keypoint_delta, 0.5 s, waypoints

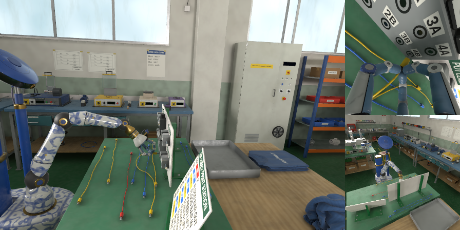R -100 555 1212, 71 70 -5, 29 -35 -89, 4, tips 0 -12 132, 8 5 131, -7 5 133. Base. Camera 647, 1 24 97, 100 -4 0

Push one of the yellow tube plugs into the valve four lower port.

R505500501502497496500500504t500502499i500500500m502498498 B500500500
